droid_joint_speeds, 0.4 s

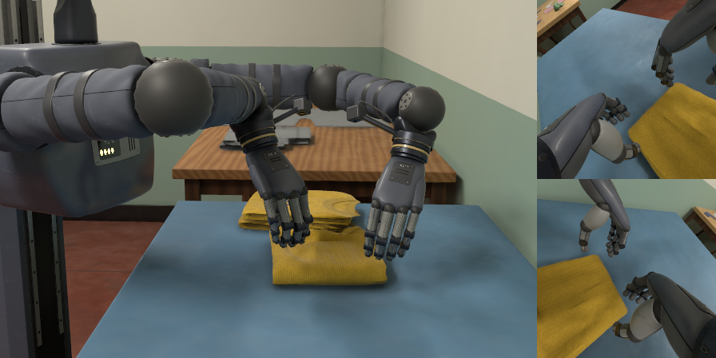R joints 98 5 -96 112 73 -100 140, 414 61 90, -8 18 -98, 84 -52 -16, 49, tips 15 15 124, 21 79 125, 4 79 126, -13 80 122, -28 82 109. L joints 89 32 -90 76 113 -75 -37, 553 105 78, -22 16 -96, -13 97 19, 50, tips 15 -15 124, 21 -79 126, 4 -79 125, -13 -80 122, -28 -82 109. Torso joints 550. Base. Camera 875 -950 438, -43 87 -23, 90 44 0

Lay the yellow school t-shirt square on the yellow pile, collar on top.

[-0.10, 0.08, -0.03, 0.00, -0.05, -0.04, 0.38, 0.48, 0.000, 0.000, 0.000, 0.000, 0.000, 0.000, 0.000, 0.000, 0.000, 0.000, 0.000, 0.000, 0.000, 0.000, 0.000, -0.01, -0.02, -0.01, 0.01, -0.02, 0.01, 0.03, 0.48, 0.000, 0.000, 0.000, 0.000, 0.000, 0.000, 0.000, 0.000, 0.000, 0.000, 0.000, 0.000, 0.000, 0.000, 0.000, 0.000, 0.000, 0.000, 0.000]
